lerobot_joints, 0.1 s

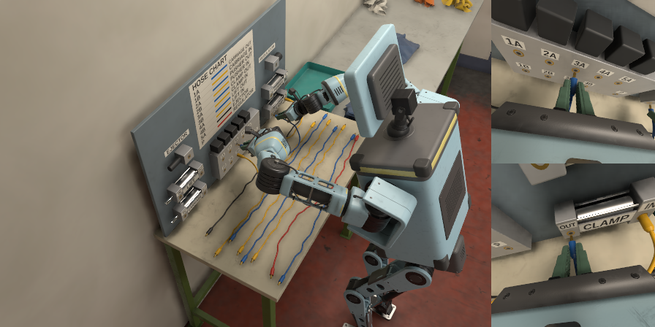R joints 114 44 -115 95 34 -45 -96, 668 -266 86, 77 1 -64, 0 -100 -1, 12. L joints 122 15 -115 87 46 -55 -79, 668 35 149, 77 -9 -64, 0 -99 14, 12. Torso joints 453. Base. Camera -133 1167 1489, 40 -56 -72, -85 -53 -6
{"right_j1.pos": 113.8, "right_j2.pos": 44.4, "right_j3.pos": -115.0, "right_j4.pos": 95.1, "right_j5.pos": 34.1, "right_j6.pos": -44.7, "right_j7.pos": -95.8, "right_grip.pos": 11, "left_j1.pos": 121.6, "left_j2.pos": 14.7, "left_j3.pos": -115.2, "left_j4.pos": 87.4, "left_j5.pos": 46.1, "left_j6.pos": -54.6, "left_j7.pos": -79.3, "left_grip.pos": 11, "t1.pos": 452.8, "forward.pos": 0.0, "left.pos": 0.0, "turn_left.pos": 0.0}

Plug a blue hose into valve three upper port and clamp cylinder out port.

{"right_j1.pos": 113.7, "right_j2.pos": 43.0, "right_j3.pos": -115.0, "right_j4.pos": 92.1, "right_j5.pos": 35.6, "right_j6.pos": -43.3, "right_j7.pos": -97.1, "right_grip.pos": 0, "left_j1.pos": 121.1, "left_j2.pos": 13.8, "left_j3.pos": -115.0, "left_j4.pos": 84.2, "left_j5.pos": 47.1, "left_j6.pos": -53.1, "left_j7.pos": -81.3, "left_grip.pos": 0, "t1.pos": 452.8, "forward.pos": 0.0, "left.pos": 0.0, "turn_left.pos": 0.0}
